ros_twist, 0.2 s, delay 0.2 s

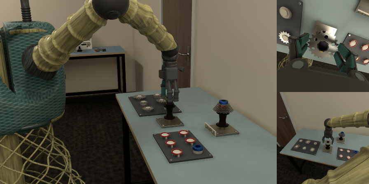R 606 -399 136, 0 1 -100, -22 -98 -1, 87. Base. Camera -95 -1578 564, 40 87 -28, 91 -42 -3

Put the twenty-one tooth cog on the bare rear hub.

twist: {linear: {x: -0.001, y: 0.000, z: -0.014}, angular: {x: 0.00, y: 0.00, z: 0.00}}
gripper: {position: 0.077}
cmd_vel: {linear: {x: 0.000, y: 0.000}, angular: {z: 0.00}}
